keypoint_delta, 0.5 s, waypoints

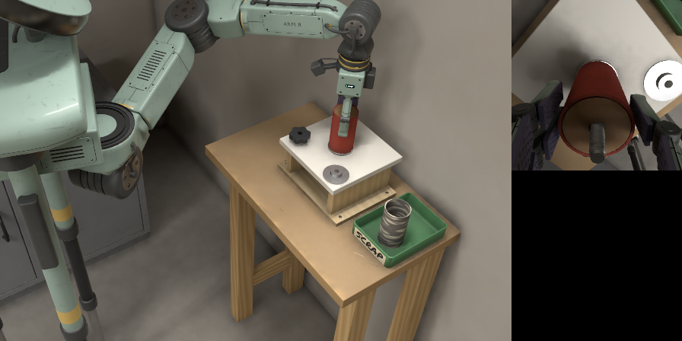R 214 923 1109, 0 100 0, -19 0 -98, 62. Base. Camera 1897, 1 70 71, 100 -2 0

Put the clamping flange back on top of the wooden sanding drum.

R500449500502500507499500492
